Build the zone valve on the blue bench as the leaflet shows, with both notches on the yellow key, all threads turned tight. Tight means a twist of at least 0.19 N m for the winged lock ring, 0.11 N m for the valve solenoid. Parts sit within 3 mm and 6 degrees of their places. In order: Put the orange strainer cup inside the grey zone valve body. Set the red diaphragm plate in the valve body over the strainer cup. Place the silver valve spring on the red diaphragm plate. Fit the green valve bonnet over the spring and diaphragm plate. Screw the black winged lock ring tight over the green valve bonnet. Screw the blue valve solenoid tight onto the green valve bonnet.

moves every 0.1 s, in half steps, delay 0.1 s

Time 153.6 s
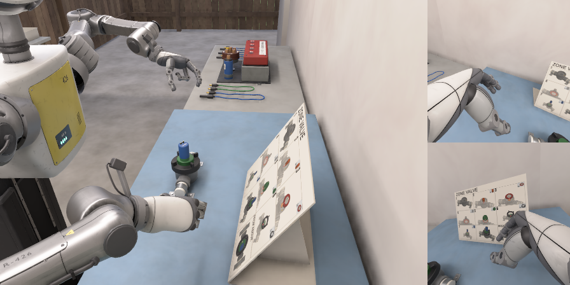C532 R485622381514564575598500482016t515528634i517574635m507547580r489544571e394586284 L474603520532571437411500454079t511497634i525401635m507402636r489456571e363562589

hold
hold
hold
hold
hold
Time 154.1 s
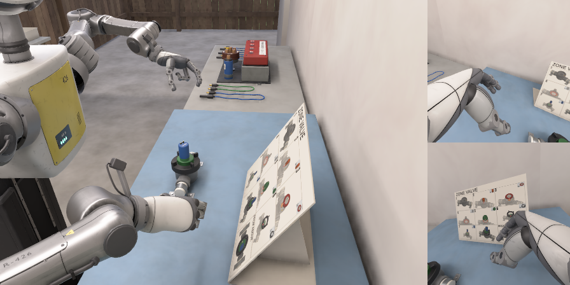C532 R485622381514564575598500482016t515528634i517574635m507547580r489544571e394586284 L474603520532571437411500454079t511497634i525401635m507402636r489456571e363562589

hold
hold
hold
hold
hold
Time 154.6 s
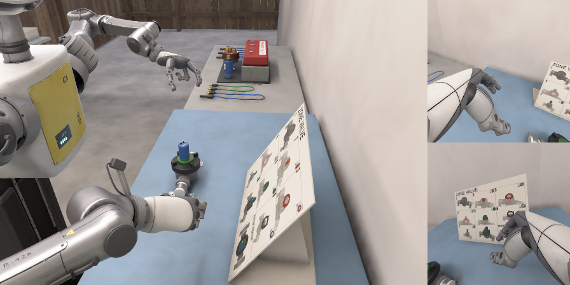C532 R485622381514564575598500482016t515528634i517574635m507547580r489544571e394586284 L474603520532571437411500454079t511497634i525401635m507402636r489456571e363562589

done
